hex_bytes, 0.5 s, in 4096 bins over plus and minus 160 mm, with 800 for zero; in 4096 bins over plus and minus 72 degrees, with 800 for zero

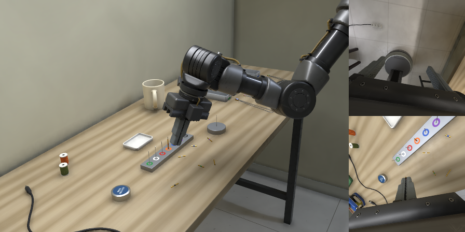R -19 464 831, -34 94 -7, 82 33 47, 2. L 419 338 571, 0 100 0, -78 0 63, 110. Camera 562, -2 43 90, 100 5 0

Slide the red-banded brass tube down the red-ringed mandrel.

A1C86A8A68D9B4D526FFF800800800800800800000
